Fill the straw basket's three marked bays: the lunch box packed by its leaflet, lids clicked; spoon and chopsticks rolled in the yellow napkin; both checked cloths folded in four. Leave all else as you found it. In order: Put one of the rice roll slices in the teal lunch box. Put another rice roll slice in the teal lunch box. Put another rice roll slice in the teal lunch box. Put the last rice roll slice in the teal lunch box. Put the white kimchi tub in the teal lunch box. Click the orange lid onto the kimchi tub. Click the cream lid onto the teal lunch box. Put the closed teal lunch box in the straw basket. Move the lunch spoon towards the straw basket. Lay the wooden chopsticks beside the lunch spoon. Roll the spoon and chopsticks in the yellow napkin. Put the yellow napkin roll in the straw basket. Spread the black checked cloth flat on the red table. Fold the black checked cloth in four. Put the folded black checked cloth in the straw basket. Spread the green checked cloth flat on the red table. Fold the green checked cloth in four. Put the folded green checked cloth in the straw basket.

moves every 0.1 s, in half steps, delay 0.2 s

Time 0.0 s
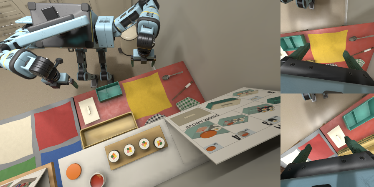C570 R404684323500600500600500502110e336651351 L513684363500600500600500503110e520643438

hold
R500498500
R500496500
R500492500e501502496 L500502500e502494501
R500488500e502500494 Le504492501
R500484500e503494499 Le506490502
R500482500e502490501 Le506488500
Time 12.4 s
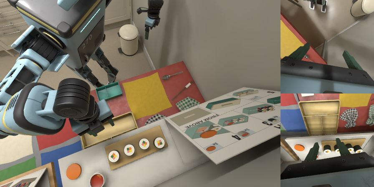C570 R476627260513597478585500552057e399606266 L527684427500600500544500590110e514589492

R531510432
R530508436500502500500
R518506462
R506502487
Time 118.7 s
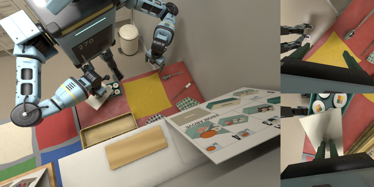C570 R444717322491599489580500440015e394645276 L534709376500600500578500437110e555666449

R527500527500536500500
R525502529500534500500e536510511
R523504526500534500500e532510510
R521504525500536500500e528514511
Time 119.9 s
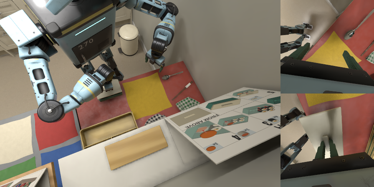C570 R456719335487599495535500406015e411653282 L534709376500600500578500437110e555666449

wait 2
R501500498
R501504498
R501506498
R501506498
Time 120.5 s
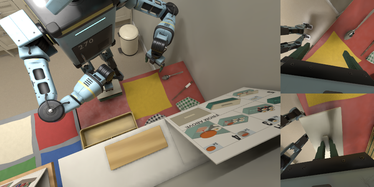C570 R456720335487599495535500406015e411654282 L534709376500600500578500437110e555666449

R501506498
R500506500
R500506500
R502508501
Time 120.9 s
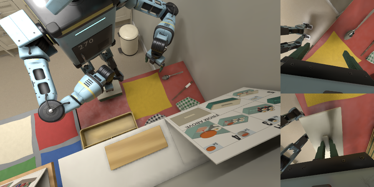C570 R456721335487599495535500406015e411654282 L534709376500600500578500437110e555666449

R502508501
R500506500
R500506500
R500508500
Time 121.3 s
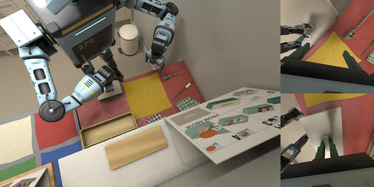C570 R456723335487599495535500406015e411655282 L534709376500600500578500437110e555666449

R500508500
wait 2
R500510500
R500512500
R500514500
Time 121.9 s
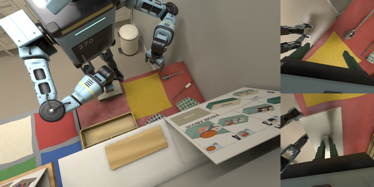C570 R456723335487599495535500406015e411655283 L534709376500600500578500437110e555666449

R500516500
R500518500
R500518500
R500520500
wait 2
R500514500
R500510500
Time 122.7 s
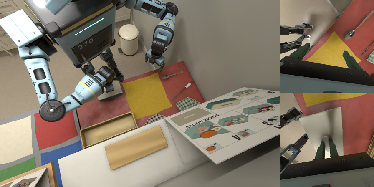C570 R456724335487599495535500406015e411656283 L534709376500600500578500437110e555666449

R500506500
R500502500
R500498500
R500494500
R500488500
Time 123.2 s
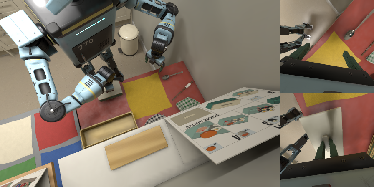C570 R456724335487599495535500406015e411656283 L534709376500600500578500437110e555666449

R500486500
R500488500
R500490500
R500492500
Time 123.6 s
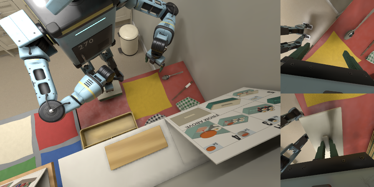C570 R456722335487599495535500406015e411655282 L535709376500600500578500437110e555666449

hold
R500496500
hold
hold
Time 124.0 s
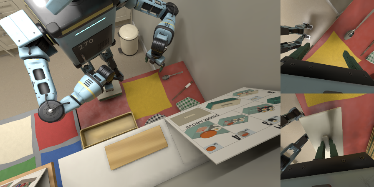C570 R456721335487599495535500406015e411654282 L535709376500600500578500437110e555666449

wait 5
R499502502
R499506502
R500508500
R500506500
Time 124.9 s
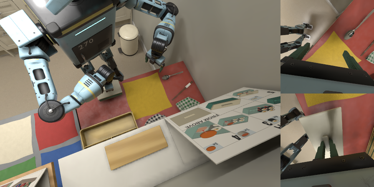C570 R456721335487599495535500406015e411654282 L535709376500600500578500437110e555666449

R500506500
R500506500
hold
hold
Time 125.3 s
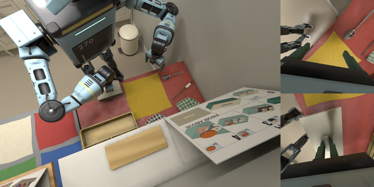C570 R456723335487599495535500406015e411655282 L535709376500600500578500437110e555666449

hold
R500500500500500500513
hold
hold
hold
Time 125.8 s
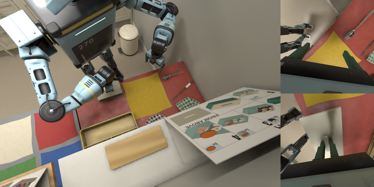C570 R456723335487599495535500406023e411656282 L535709376500600500578500437110e555666449

R500500500498500508500
R500496500492500520500
R500494500489500530500
R502494501488500532500
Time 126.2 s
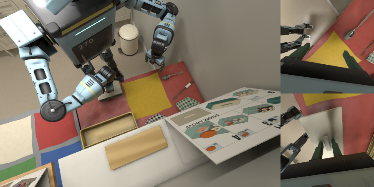C570 R456723335483598494535500406028e412656283 L534709376500600500578500437110e555666449

R500496500488500532500e561488527
R500496500488500532500e564476530
R500498500487498529500e563474534
R502498501487498529500e560476537
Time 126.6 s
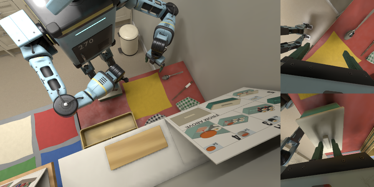C570 R456722335460590485535500406028e425654288 L534709376500600500578500437110e555666449

R500502500488500532500e558480541
R500502500488500532500e555484544
R502502501490500524500
Re517498518
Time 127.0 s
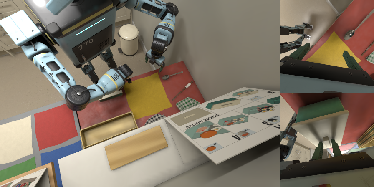C570 R456722335439576477535500406028e438649296 L534709376500600500578500437110e555666449

hold
hold
hold
R500502500500500500472
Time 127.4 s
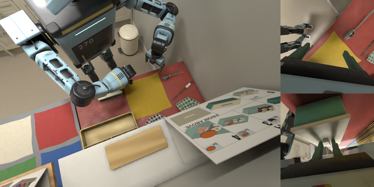C570 R456722335434570475535500406028e443648301 L534709376500600500578500437110e555666449

hold
hold
hold
hold
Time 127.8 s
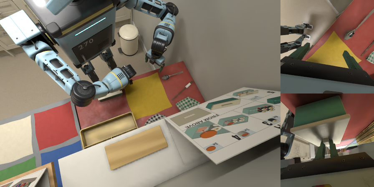C570 R456722335433570475535500406015e444648302 L534709376500600500578500437110e555666449

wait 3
R498498499e501490498
R498492499e503482499
R500488500e504478499
R500486500e506476502
R499488502e504482501
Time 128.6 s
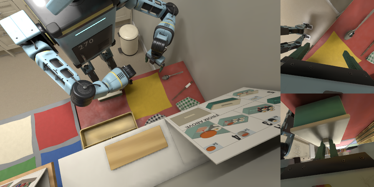C570 R456721335434571475535500406015e444646301 L535709376500600500578500437110e555666449

R502484501
R502486501
R500488500
R500492500
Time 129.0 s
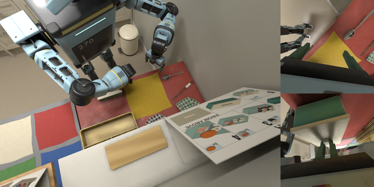C570 R456719335434571475535500406015e445643302 L535709376500600500578500437110e555666449

hold
hold
hold
R498482485500490500500
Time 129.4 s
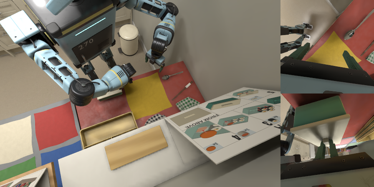C570 R456717335434571475535500406015e445642301 L535709376500600500578500437110e555666449

R497464468500480500500
R497456461500476500500e493446489
R497456461499476502500e495436494
R497456461499478502500e492442493
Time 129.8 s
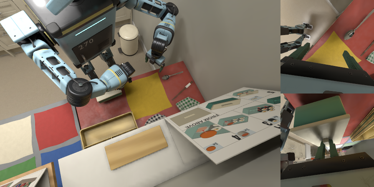C570 R456712331437571469544500410015e443638300 L535709376500600500578500437110e555666449

R497460461500476500500e483454488
R491474453500470500500e478466483
R486488443500466500500e473474479
R483498440499466502500e471480478
